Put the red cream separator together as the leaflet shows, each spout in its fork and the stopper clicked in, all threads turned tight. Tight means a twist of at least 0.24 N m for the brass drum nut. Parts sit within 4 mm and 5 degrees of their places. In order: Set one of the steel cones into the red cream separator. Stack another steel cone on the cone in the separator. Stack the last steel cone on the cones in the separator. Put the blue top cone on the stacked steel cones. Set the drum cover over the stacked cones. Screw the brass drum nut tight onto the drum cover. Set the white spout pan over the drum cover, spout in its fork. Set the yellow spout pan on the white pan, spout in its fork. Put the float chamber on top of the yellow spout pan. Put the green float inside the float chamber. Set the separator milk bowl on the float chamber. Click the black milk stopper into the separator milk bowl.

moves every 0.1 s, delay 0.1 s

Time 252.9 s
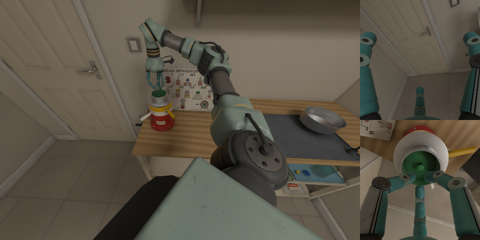C545 R473582399499600499493499400019t500483647i515509647m485509647e533540366 L392524258474509596596496526142t500582647i571459647m429459647e381566157 E448545

R501495500501500501500t500496500i503502500m497502500
R503491502503500501500t500488500i510506500m490506500
R507488509507500503500t500487500i511507500m489506500
R512488518512501504500
R520490529518501507500
R528493538524502508500i502501500
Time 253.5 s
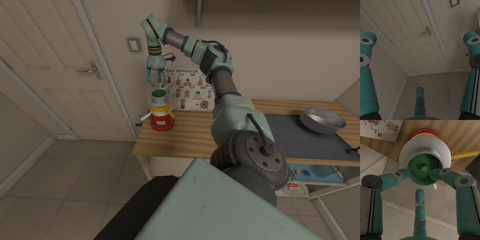C545 R475579403496600509493508401044t500469647i526515647m474515647e539540365 L392524258474509596596496526142t500582647i571459647m429459647e381566157 E448545

R538497544527502508500
R544499545528502506500
R550500543526503504500
R553500538523503502500 L500499499
R552500530518503500500
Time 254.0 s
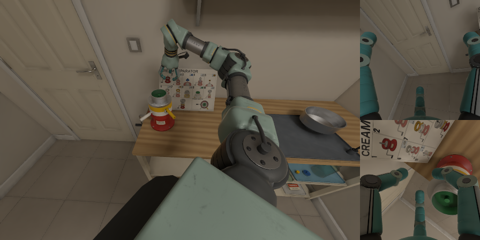C545 R492578423488588546487545411046t500469647i527516647m473515647e560547362 L392524258474509596596497526142t500582647i571459647m429459647e381566157 E448545

R548500523514503499500
R537499515509502498500
R526499508505502499500
R514499503502501499500
hold
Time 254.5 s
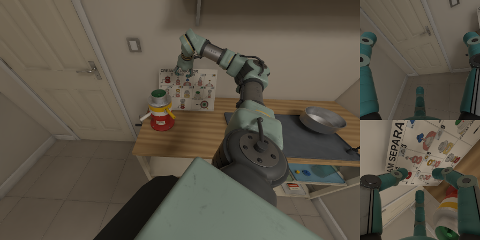C545 R510578432491579560485559420046t500469647i527516647m473515647e571549358 L392524258474509596596497526142t500582647i571459647m429459647e381566158 E448545

R502498499
hold
hold
hold
B498499493
B495498481
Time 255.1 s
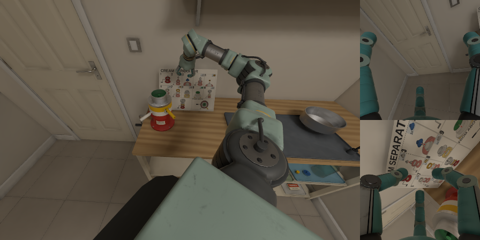C545 R511578433492579560485559421046t500469647i527516647m473515647e572549358 L392524258474509596596496526142t500582647i571459647m429459647e381566157 E448545

B491497467
B487496455
B484495444
B482495435
B481494428
